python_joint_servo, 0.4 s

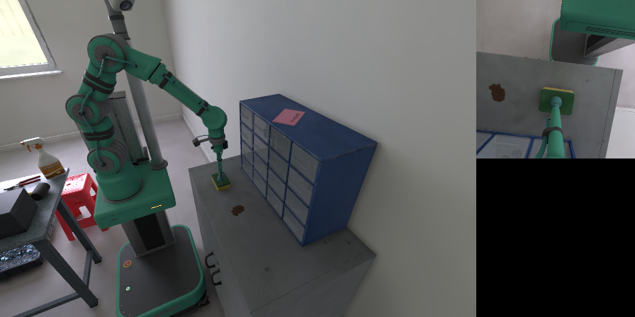R joints -75 1 25 109 -13 52 -46, 170 413 27, 0 0 -100, -96 -28 0, 40. Torso joints 568. Camera 925 186 670, -76 32 -56, 41 91 -3
arm.servo_j([-1.304, 0.021, 0.444, 1.896, -0.231, 0.907, -0.800])
arm.gripper.move(0.040)
torso.move(0.568)

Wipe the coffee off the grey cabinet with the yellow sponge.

arm.servo_j([-1.138, 0.084, 0.426, 1.831, -0.244, 0.931, -0.976])
